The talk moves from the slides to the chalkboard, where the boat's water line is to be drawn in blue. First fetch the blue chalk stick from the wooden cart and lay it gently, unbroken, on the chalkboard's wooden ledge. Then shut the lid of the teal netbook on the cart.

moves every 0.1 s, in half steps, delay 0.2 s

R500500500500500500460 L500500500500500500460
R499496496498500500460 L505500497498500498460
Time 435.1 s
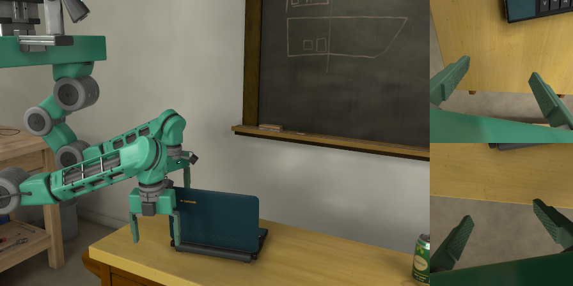C515 R461641511505600509599497483104e366603508 L466641593505600496434500425104e376612612

R496490489494502499460 L510498494499498496460
R493478476488504497460 L521498486495494493500
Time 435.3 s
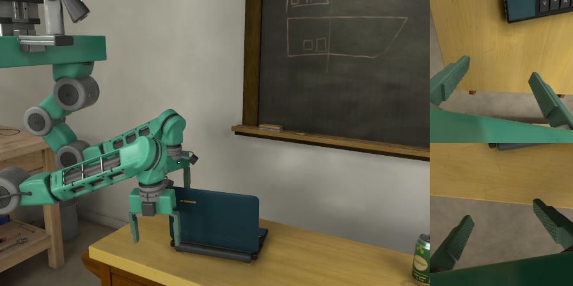C515 R461641511505600508599497483104e366603508 L466641593505600496434500425104e376612612

R488466463482508496460 L535498479492490488460
R484450450477510495460 L549496472490488481460
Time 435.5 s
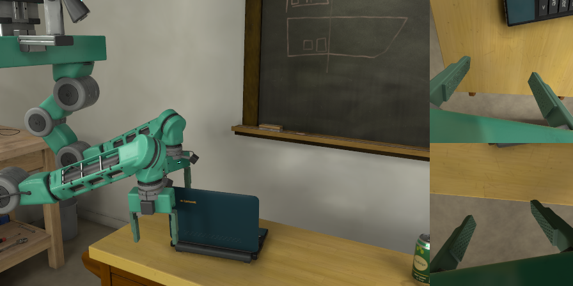C515 R460640509506600506598495482091e366603508 L467641592507600496435501424099e376612612

R479442438470512496460 L559494464487486477460
R476434429466512495460 L564494459485484474460
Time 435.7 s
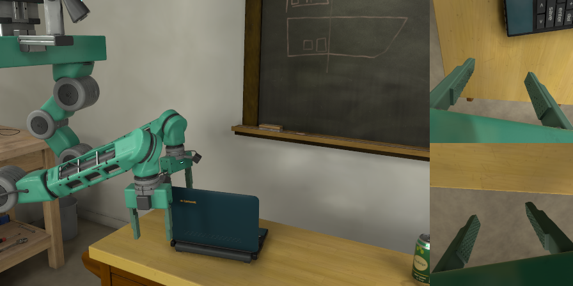C515 R459636505508600498598492480073e365602508 L472641590512599493438502421082e378614612

R476434429466512495460 L568492459484484472462
R474432429466514495460 L570494458484484472500
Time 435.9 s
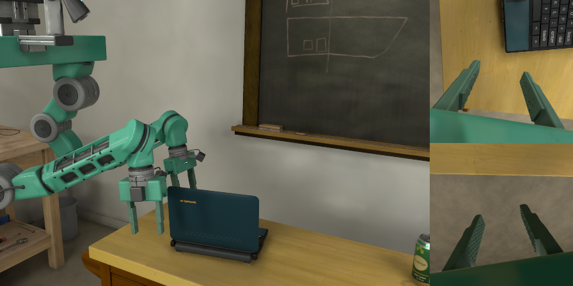C515 R457629498509599487596488477055e363600508 L478640586521597489443503418064e380618611

R474432429466514495464 L570494458484482472500
R477430427464514494500 L570498458484482472500
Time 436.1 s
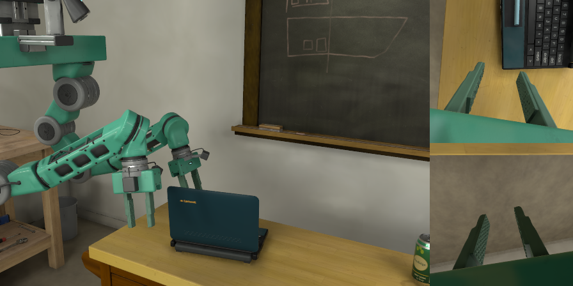C515 R455624492511597478595484475042e361598508 L484640583529595486447503415054e382621611

R476430429464514494500 L570502458486484472500
R475432433466512495500 L570508458485484474500
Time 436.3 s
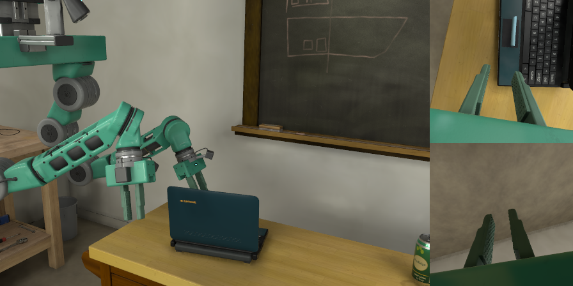C515 R451614483512592463593477472019e359597508 L493639577541589482454503411032e384623610

R477436438470512496500e496504499 L566512461487486477500e504506499
R481446447475510495500 L556518467490488481500e507506495
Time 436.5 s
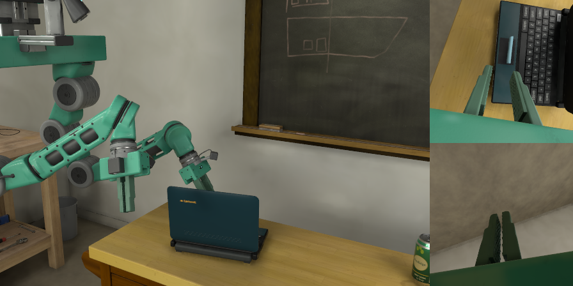C515 R449607475512586451591471470002e357595508 L501640573550584480459503409030e386625610

R486458460480508496500 L546520475491492484500
R488470471484506499500 L532518482494494489500
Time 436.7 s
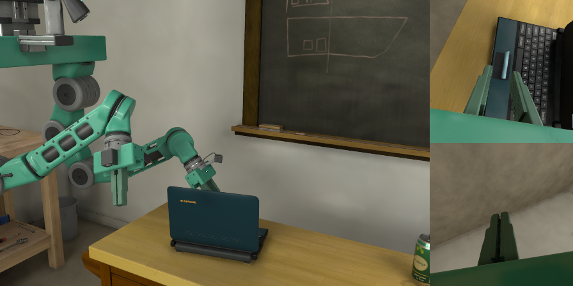C515 R447602470511582444590467470002e357595508 L506641570556580479463501407030e387626609

R492478482490504500500 L519514490
R496490491494502499500 L510508494498498498500
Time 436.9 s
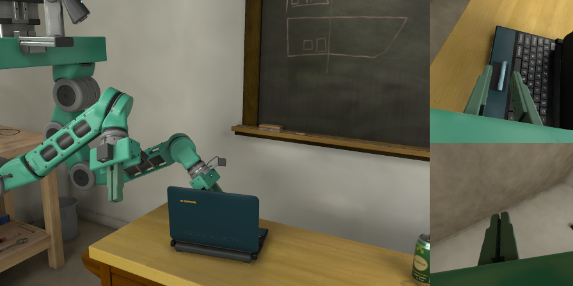C515 R445597465511577437588463470002e357596508 L512643566562576479467500406030e388627609

R499496496
hold
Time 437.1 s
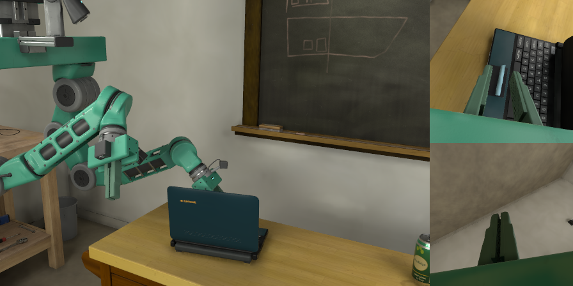C515 R444595464510575435588462470002e357596508 L513644565563575479468500405030e389627609

hold
L500502500500500500489
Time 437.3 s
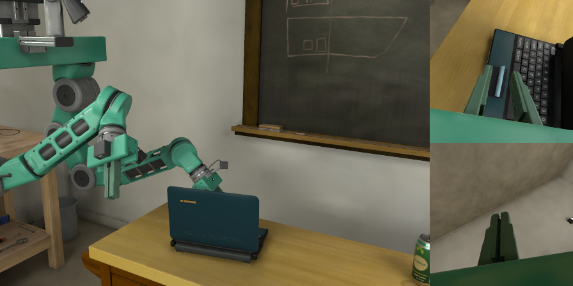C515 R444595463510574434587461470002e356596508 L513645565563575479468500405030e389627609

L500506498
L503514497
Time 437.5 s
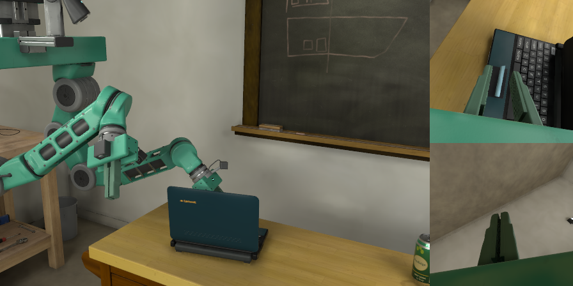C515 R444595463510574434587461470002e356596508 L514645565563574479468500405030e389627609

L503526495500500498500
L504536493
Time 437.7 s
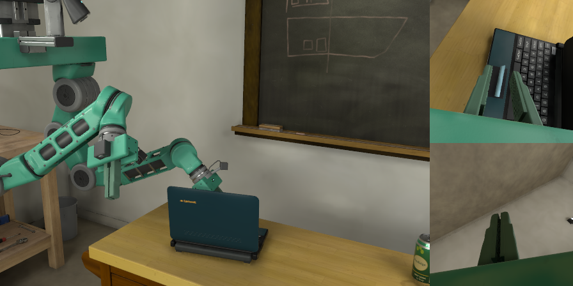C515 R444595463510574434587461470002e356596508 L514645565563574479468500405030e389627609

L502538490
L504534493
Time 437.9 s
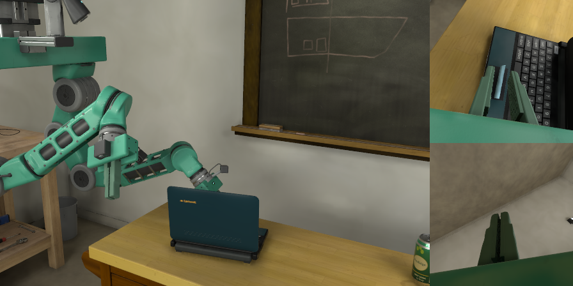C515 R444595463510574434587461470002e356596508 L514649564564574479468500405020e388627609

L501530496500502500500
L500522500
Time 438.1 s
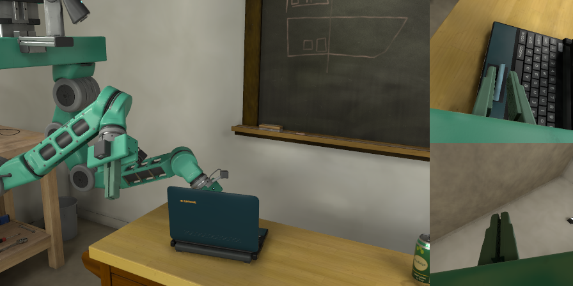C515 R444595463510574434587461470002e356596508 L514652564564574479468500405019e388628609

L500514500
L500510500
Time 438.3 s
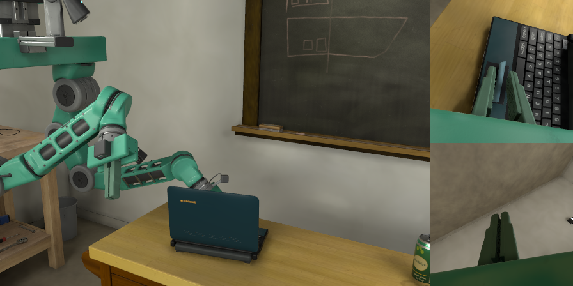C515 R444595463510574434587461470002e356596508 L514656563564574478468500405019e388628609

hold
hold
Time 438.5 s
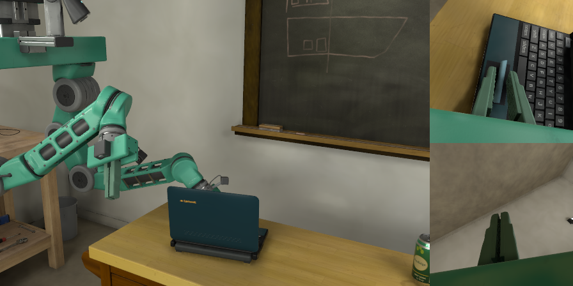C515 R444595463510574434587461470002e356596508 L514657563563574478468500405019e387629609

L500502500500500500490
hold
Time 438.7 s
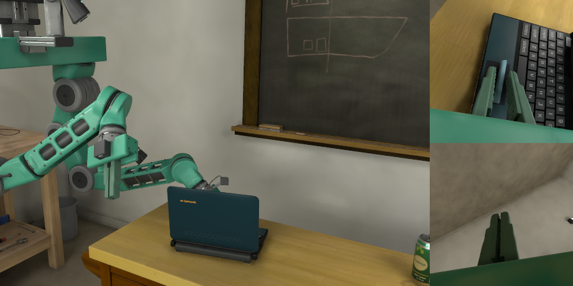C515 R444595463510574434587461470002e356596508 L514657563564574478468500405019e387629609

hold
hold
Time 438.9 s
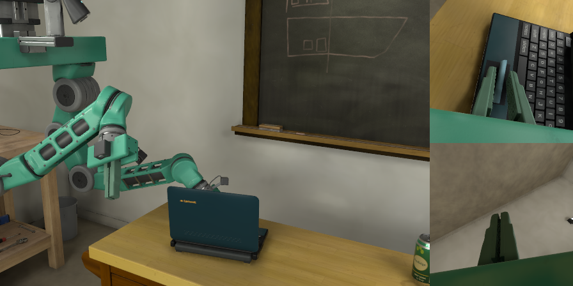C515 R444595463510574434587461470002e356596508 L514657563564574478468500405019e387629609

hold
hold
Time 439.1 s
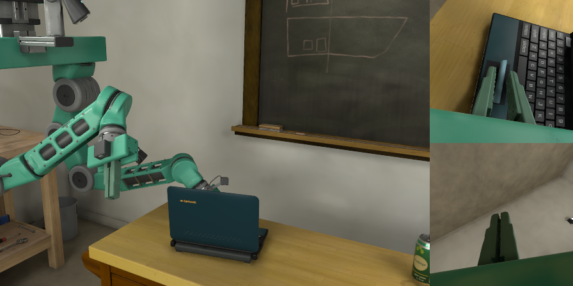C515 R444595463510574434587461470002e356596508 L514657563564574478468500405019e387629609

L500498500500500500497
L500492500
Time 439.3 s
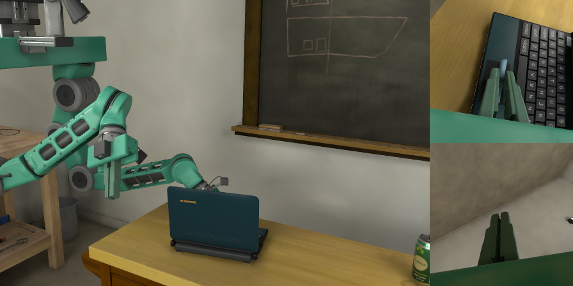C515 R444595463510574434587461470002e356596508 L514658563564574478468500405010e387629609

L502482500
L502464500
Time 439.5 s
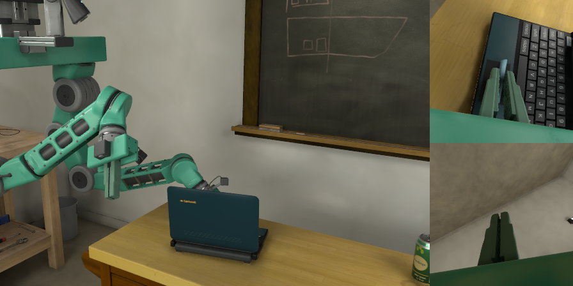C515 R444595463510574434587461470002e356596508 L514657563563574478468500405009e387629609

L502448502
L506432510
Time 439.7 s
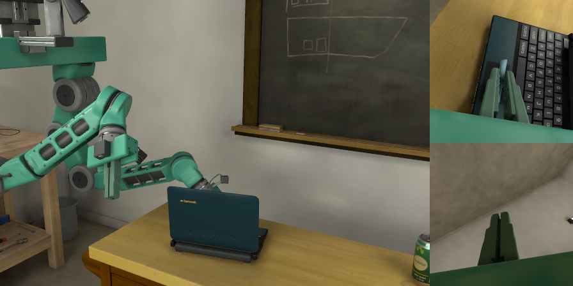C515 R444595463510574434587461470002e356596508 L515655563564574478468500405009e387629609

L514422521
L524422540
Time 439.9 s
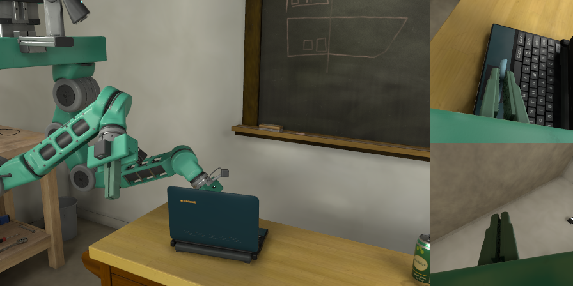C515 R444595463510574434587461470002e356596508 L515649564564574478468500405009e388628609

L530434551
L530450551
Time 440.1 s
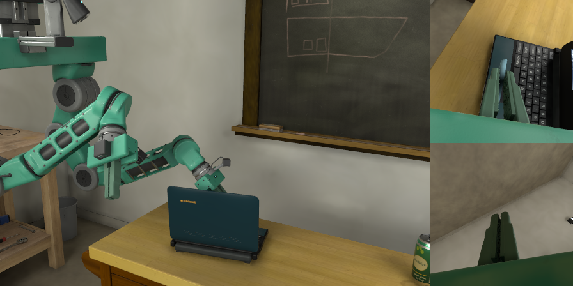C515 R444595463510574434587461470002e356596508 L516640566564574478468500405009e391627608

L525466544
L518482532
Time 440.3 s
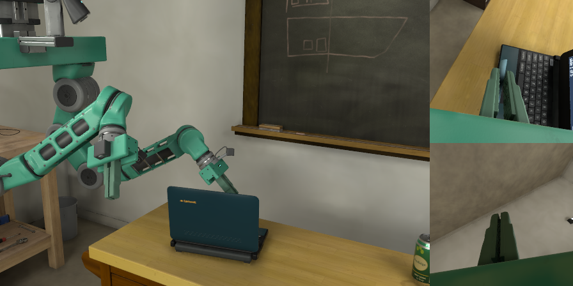C515 R444595463510574434587461470002e356596508 L520634572564574478468500405009e395625608

L512492521
L507496508
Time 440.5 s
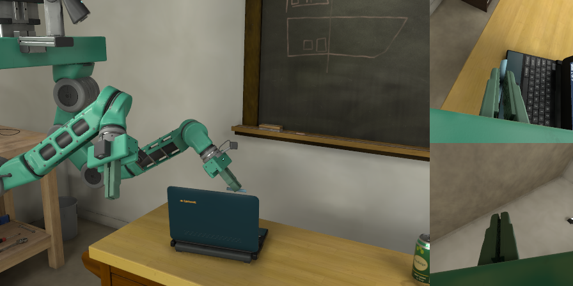C515 R444595463510574434587461470002e356596508 L522631576564574478467500405009e398624608

L502498502
hold
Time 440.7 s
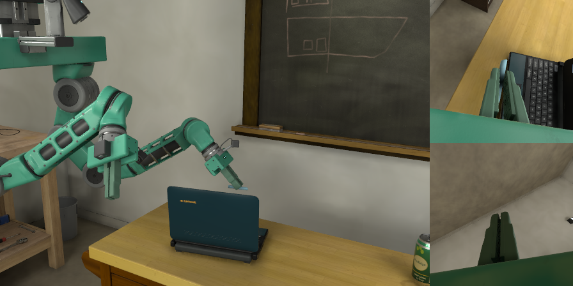C515 R444595463510574434587461470002e356596508 L523630578563574478467500405009e399624608

hold
hold
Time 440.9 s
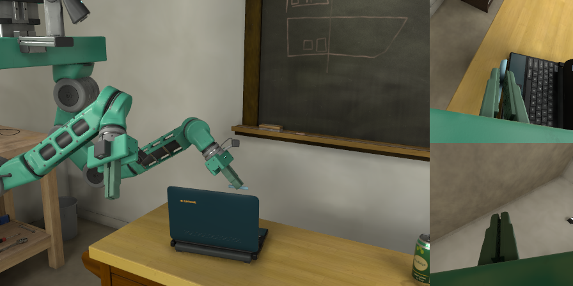C515 R444595463510574434587461470002e356596508 L523630578563574478467500405009e399624608

B500503500
B500508500
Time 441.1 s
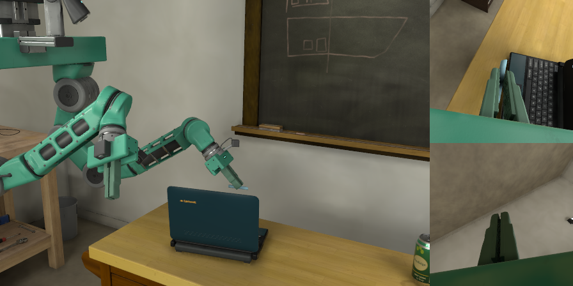C515 R444595463510574434587461470002e356596508 L523630578563574478468500405009e399624608

B500514500
B500519500
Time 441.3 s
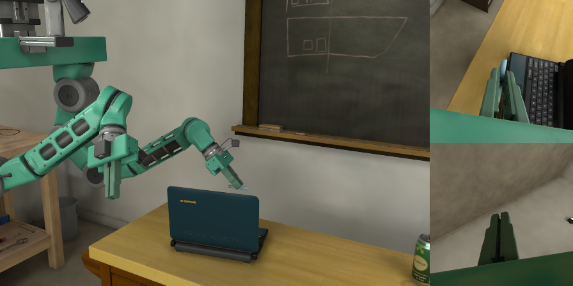C515 R444595464510574434587461470002e357596508 L523630579563574478468500405009e399624608

B500524500
B500530500
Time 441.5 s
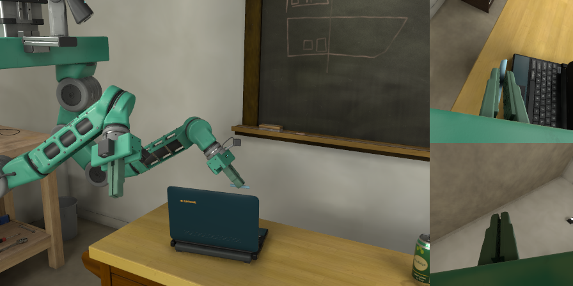C515 R446595467510574434587461470002e358596510 L525630582564574478468500405009e401624610

B500535500
B500540500
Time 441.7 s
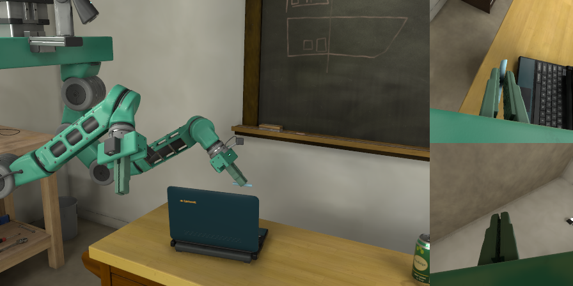C515 R449595472510574434587461470002e360596515 L528630586564574478468500405009e403624615

B500545501
B500549501
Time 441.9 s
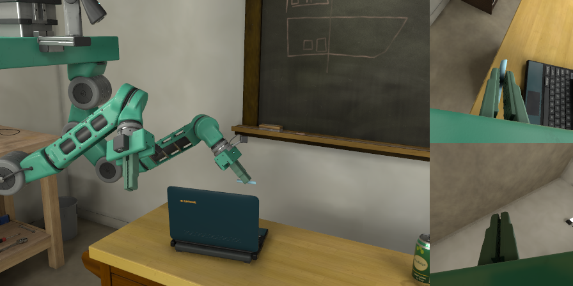C515 R453595479510574434587461470002e364596521 L532630593564574478468500405009e407624621

B500554500
B500557500
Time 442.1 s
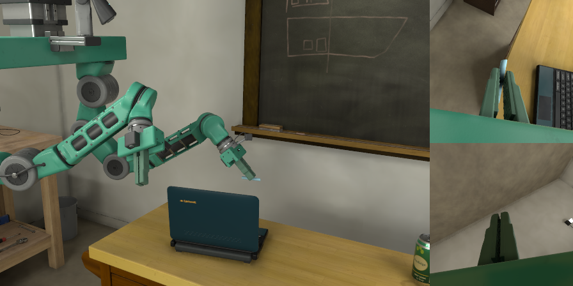C515 R457595485510574434587461470002e369596529 L536630600564574478468500405009e411624629

B500561500
B500564500
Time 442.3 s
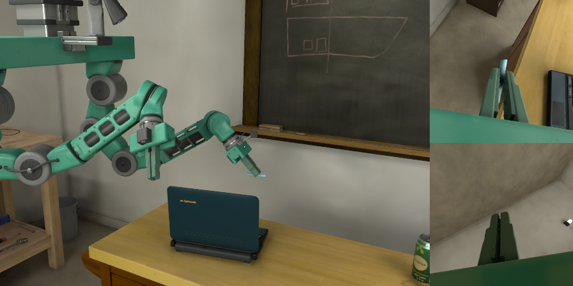C515 R464595498510574434587461470002e375596539 L543630612564574478468500405009e417624639

B500568500
B500569501
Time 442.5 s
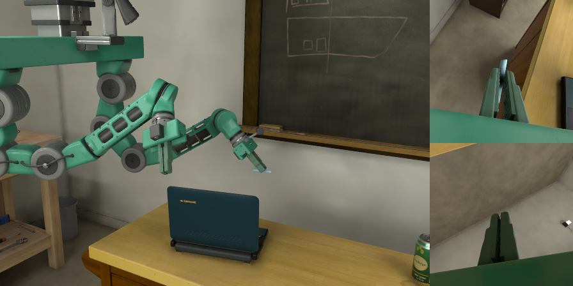C515 R469595506510574434587461470002e381596550 L548630621564574478468500405009e423624650

B500571501
B500573500
